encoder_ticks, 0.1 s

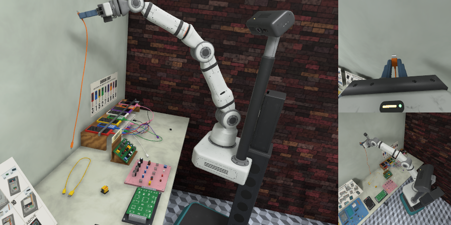R joints -40 27 42 1 40 0, 636 494 1536, 71 62 -32, 65 -76 -1, 15. Torso joints 532. Base. Camera -156 1207 1549, 40 -84 -37, -87 -47 12
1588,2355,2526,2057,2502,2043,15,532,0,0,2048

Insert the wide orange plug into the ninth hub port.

1606,2309,2561,2041,2529,2057,0,532,0,0,2048
